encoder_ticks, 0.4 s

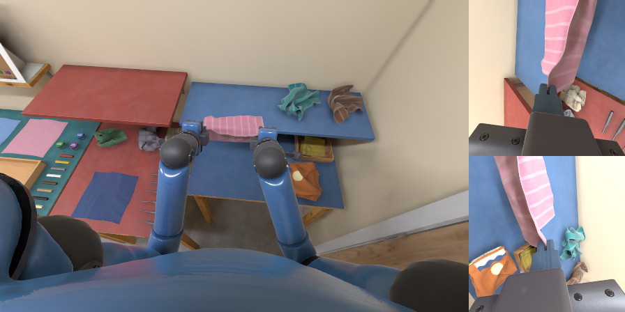R joints -33 3 133 -25 -87 -69, 512 -48 1219, 81 2 -59, 59 2 81, 2. L joints -10 -4 141 -7 -84 -84, 511 166 1219, 80 -2 -59, -59 2 -80, 2. Torso joints 844. Base. Camera 97 7 1754, 51 6 -86, 11 -99 0
1670,2078,3567,1759,1057,1267,2,1936,2006,3652,1973,1091,1089,2,844,0,0,2048

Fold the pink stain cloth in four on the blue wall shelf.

1671,2058,3555,1765,1075,1284,0,1934,1979,3641,1972,1123,1095,0,844,0,0,2048
